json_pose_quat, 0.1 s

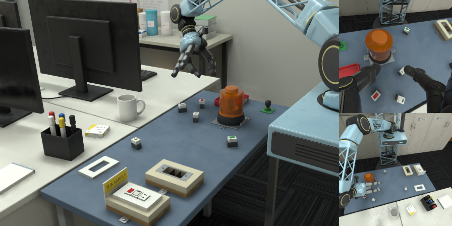R 693 -290 191, -60 32 -73, 32 93 15, 51, tips 0 -45 176, 30 124 158, 0 29 178, -30 124 158. Camera -152 989 685, 57 -71 -40, -79 -61 -4
{"arm": {"position": [0.693, -0.290, 0.191], "rotation": [0.341, -0.128, -0.923, -0.127], "gripper": 0.051, "thumb": [0.000, -0.045, 0.176], "index": [0.030, 0.124, 0.158], "middle": [0.000, 0.029, 0.178], "ring": [-0.030, 0.124, 0.158]}}

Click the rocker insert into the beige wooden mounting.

{"arm": {"position": [0.722, -0.279, 0.173], "rotation": [0.307, 0.029, -0.950, -0.055], "gripper": 0.038, "thumb": [0.000, -0.033, 0.176], "index": [0.030, 0.125, 0.157], "middle": [0.000, 0.027, 0.178], "ring": [-0.030, 0.125, 0.157]}}
